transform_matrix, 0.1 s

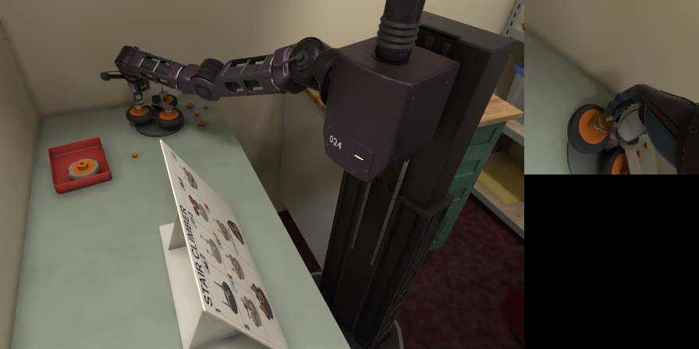R 265 -756 103, 0 1 -100, -43 -90 -1, 13, tips 3 28 103, 20 55 105, 5 53 104, -8 35 47, -18 35 43. Base. Camera 629 372 746, -47 -60 -65, -80 61 2
matrix: 0.901 -0.434 0.001 0.265 -0.434 -0.901 0.009 -0.756 -0.003 -0.008 -1.000 0.103; gripper: 0.013; thumb: 0.003 0.028 0.103; index: 0.020 0.055 0.105; middle: 0.005 0.053 0.104; ring: -0.008 0.035 0.047; little: -0.018 0.035 0.043
base: 0.000 0.000 0.000

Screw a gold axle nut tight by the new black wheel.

matrix: 0.900 -0.436 0.005 0.268 -0.436 -0.900 0.004 -0.756 0.003 -0.006 -1.000 0.105; gripper: 0.014; thumb: 0.013 0.027 0.104; index: 0.019 0.056 0.105; middle: 0.005 0.056 0.105; ring: -0.008 0.035 0.048; little: -0.018 0.034 0.043
